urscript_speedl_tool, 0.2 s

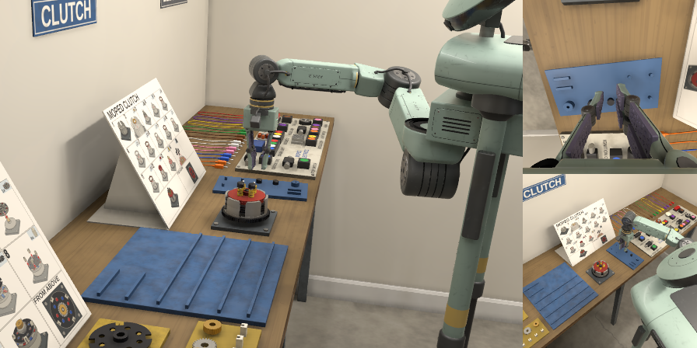R 24 523 1640, 0 100 0, -98 0 20, 21. Base. Camera 1426, 2 32 95, 100 -6 0

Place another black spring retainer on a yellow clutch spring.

speedl(in_tool([-0.126, 0.005, 0.043, -0.03, 0.00, 0.40]), a=5)
rq_move(211)
set_base([0.000, 0.000, 0.00])
